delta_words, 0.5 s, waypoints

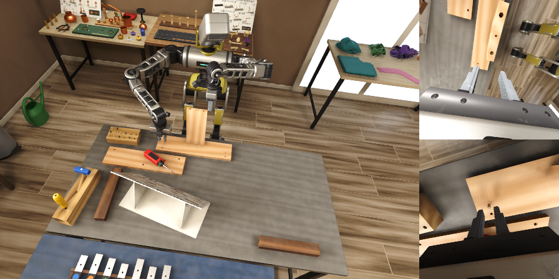R -194 1096 862, 0 100 0, 99 0 -12, 21. L 69 819 879, 0 100 0, 12 0 99, 42. Base. Camera 1921, 6 78 62, 100 -8 0

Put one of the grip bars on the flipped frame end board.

R up 53 L right 0 B500500500
